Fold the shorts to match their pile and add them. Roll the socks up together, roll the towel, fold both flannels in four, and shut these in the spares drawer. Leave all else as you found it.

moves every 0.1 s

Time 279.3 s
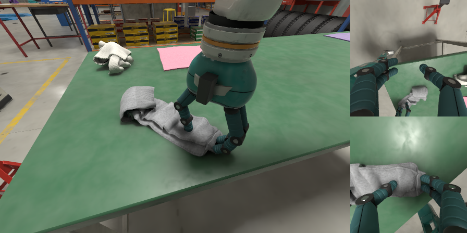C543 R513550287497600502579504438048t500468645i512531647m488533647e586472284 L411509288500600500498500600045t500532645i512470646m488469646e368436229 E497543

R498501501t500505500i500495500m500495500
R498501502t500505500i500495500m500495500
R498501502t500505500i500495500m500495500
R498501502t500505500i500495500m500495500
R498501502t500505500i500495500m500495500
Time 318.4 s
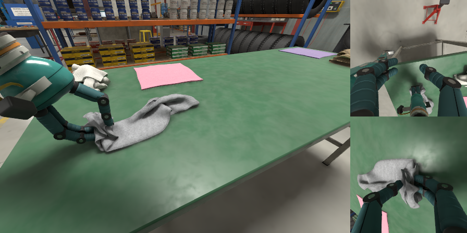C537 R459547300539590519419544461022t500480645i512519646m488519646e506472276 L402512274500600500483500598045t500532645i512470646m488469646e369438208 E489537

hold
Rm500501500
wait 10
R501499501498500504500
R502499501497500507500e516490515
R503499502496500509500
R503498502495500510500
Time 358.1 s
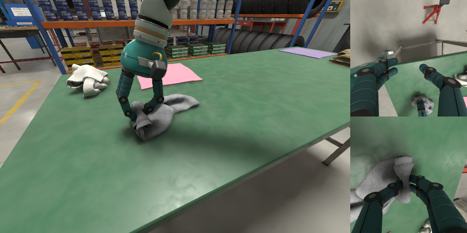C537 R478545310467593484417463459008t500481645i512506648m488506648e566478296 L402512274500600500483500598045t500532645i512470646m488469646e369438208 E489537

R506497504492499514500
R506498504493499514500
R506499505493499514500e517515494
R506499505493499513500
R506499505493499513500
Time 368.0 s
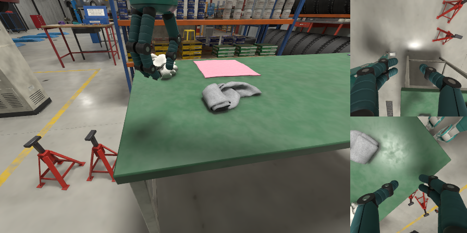C537 R492521317500600500441500419043t500470646i512529647m488529646e564458297 L402511274500600500483500598045t500532645i512470646m488469646e369437208 E489537

hold
hold
hold
hold
R505500499502496500500t500494500i500506500m500506500 L502500502
R510500498503492499500t500486500i500514500m500515500 L504500505
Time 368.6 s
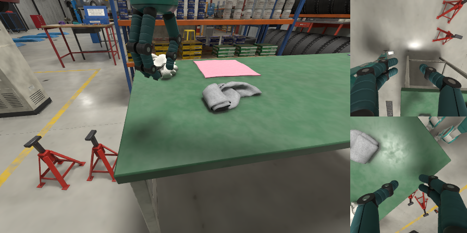C537 R493522317500600501444501417044t500469646i512530647m488530646e565458297 L402512274500600500483500598045t500532645i512470646m488469646e370437209 E489537

R512500498504490499500t500482500i500518500m500518500 L505500506
R513500498504490499500 L505500506
R513500497504490499500m500508500 L506500506
R513500497505489498500 L506500506500499500500
R514500498505488498500 L506500507
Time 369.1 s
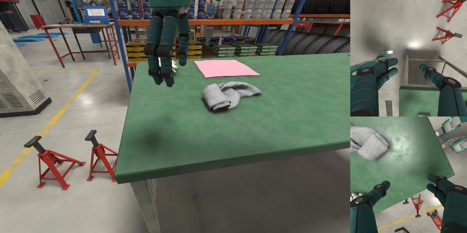C537 R500522315502599510461510408079t500451646i512547647m488547647e572456296 L405512277500600500482500598045t500532645i512470646m488469646e371437213 E489537

R514500497505488499500 L506500507
R515501497505488499500 L507500507
R515500497505487498500 L507500508
R514500497505487498500 L508500508
R514500497506487499500 L508500508
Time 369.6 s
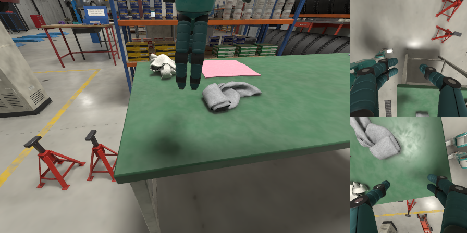C537 R508521314501598520485520403080t500451646i512548647m488548647e581455294 L409512281500600500482500598045t500532645i512470646m488469646e372437219 E489537

R514500498506486499500 L508500508500499500500
R514500498506486498500 L508500508
R513500498506486498500 L508500508
R513500498506485498500 L508500509
R513501498506485498500 L509500509
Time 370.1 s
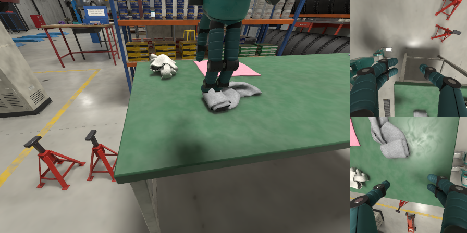C537 R516521313497595532512532406080t500451646i512548647m488548647e590454291 L414512286500600500481500598045t500532645i512470646m488469646e375437225 E489537

R512501498506485498500e516495492 L510500509
R511500499506486497500 L510500509
R509500499506486495500 L509500509500499499500
R509501498507487493500 L509501509500499498500
R509501499508488492500 L510500509501500497500
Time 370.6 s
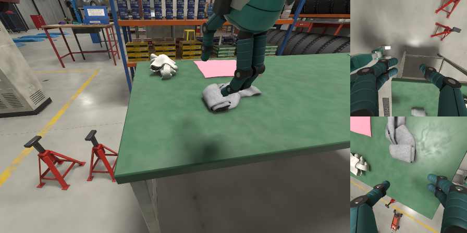C537 R522522312495591542540541418080t500451646i512548647m488548647e597452288 L419512291501600500480500598045t500532645i512470646m488469646e378437231 E489537

R509502499508488491500 L510500509501500497500
R508503499507488491500 L510500509501500497500
R508503499507488491500 L510500509501500497500
R508503499508488491500 L511500509501500497500e506498508
R508504499508488491500 L511500509
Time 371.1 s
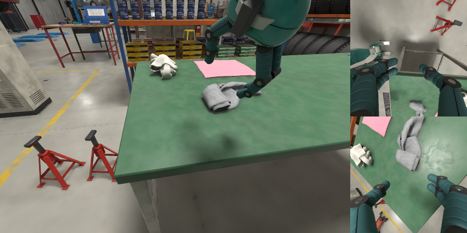C537 R526523312499584554564542436080t500451646i512548647m488548647e597452287 L425512296507600501480500598045t500532645i512470646m488469646e380437235 E489537

R508505499507488491500 L511500509501500498500
R508506499507488491500 L510501508500500497500
R508506500508488491500 L510500509500500497500
R507506499507489491500 L511500509501500497500
R507506499507489492500 L511500509501500497500
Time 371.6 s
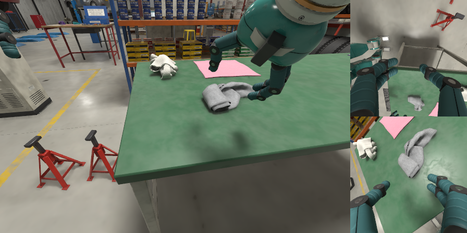C537 R531526312499576565583537459080t500451646i512548647m488548647e598454287 L431512301512599502480500598045t500532645i512470646m488469646e383438240 E489537

R507507499507489492500 L511500508501500497500
R506507499507489492500 L510500508
R504506500506490493500 L509500507500500498500
R502506499505492494500e492492504 L508500506500500498500
R503505500504493495500e474468507 L507500505501500498500
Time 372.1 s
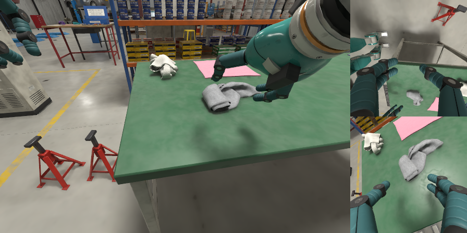C537 R533530311496568573594528480080t500451646i512548647m488548647e598454287 L437512305516599503480500598045t500532645i512470646m488469646e385439243 E489537

R504505501505492494500e459455509 L508500506501500498500
R505505501506491493500e456463507 L508500507501500498500
R506506500506491492500e466481505 L509500508501500498500
R506507500506491492500e482498504 L510500507500500498500
R504508500505491493500e497510504 L511501507500500498500
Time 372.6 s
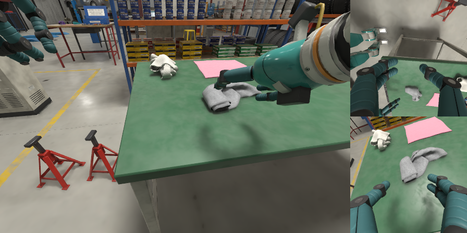C537 R535533312491560579599516499080t500451646i512548647m488548647e580440291 L442512309520598504480500598045t500532645i512470646m488469646e388440247 E489537

R503508499505492493500e507517504 L510501507501500498500
R502506500506492494500e511519502 L509500506501500498500
R501505500505492494500e512517500 L508498506501500498500
R501507499504492494500e512517500 L508500506500500498500
R501506499505493495500e512517500 L508500506
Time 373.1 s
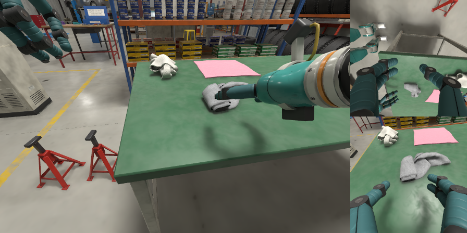C537 R536536311485554583599503516080t500451646i512548647m488548647e585449292 L447512313524597505480500598045t500532645i512470646m488469646e390442250 E489537

R501503500503496497500e508510499 L505500503500500499500
R501501500501498499500
hold
L499500500
E499500
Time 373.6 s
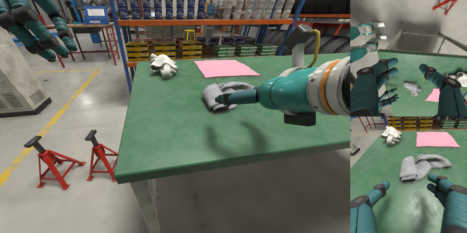C537 R537537311483552584598500520080t500451646i512548647m488548647e588452292 L448512313524597505480500598045t500532645i512470646m488469646e391442251 E488537

E484496
E458488
L500500500 E433481
E425479
E441483
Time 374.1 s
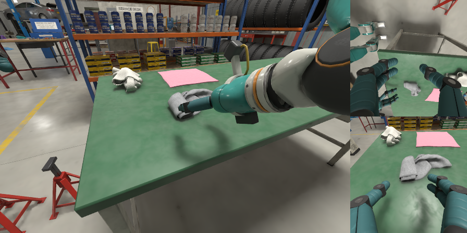C533 R512539318461552576589500545080t500451646i512548647m488548647e566454313 L426514296522597511455500589045t500532645i512470646m488469646e388444221 E473533

hold
hold
hold
hold
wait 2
R499501500
